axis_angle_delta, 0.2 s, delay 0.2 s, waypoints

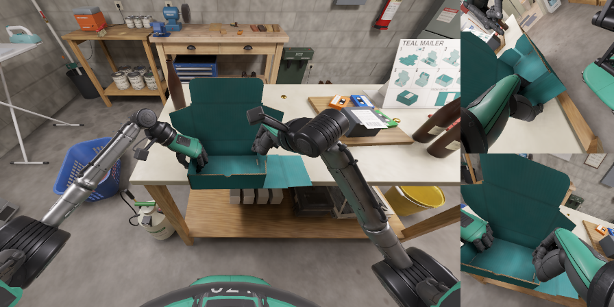R 430 -70 1039, 10 35 -93, 99 -10 7, 0, tips 24 46 83, 17 53 126, 6 44 76, -10 41 67, -22 38 64. L 453 125 919, 0 0 -100, -1 100 0, 5, tips 15 -39 123, 21 -59 125, 4 -59 124, -12 -60 121, -27 -60 109. Base. Head 0 45. Camera 102 0 1384, 67 0 -74, 0 -100 0

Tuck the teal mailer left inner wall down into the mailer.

right position: -0.3 1.4 -0.1; rotation: -0.10 -0.46 0.88 9.7; thumb: -0.2 -0.1 -0.1; index: 0.0 -0.5 -0.1; middle: 0.0 0.0 -0.2; ring: 0.0 0.0 -0.1; little: 0.0 0.0 -0.3
left position: 0.0 0.0 0.0; gripper: 0.0; thumb: 0.0 -0.7 -0.2; index: 0.0 0.7 -0.2; middle: 0.0 0.3 -0.2; ring: 0.0 0.0 0.0; little: 0.0 0.0 0.0
base: 0.0 0.0 0.0
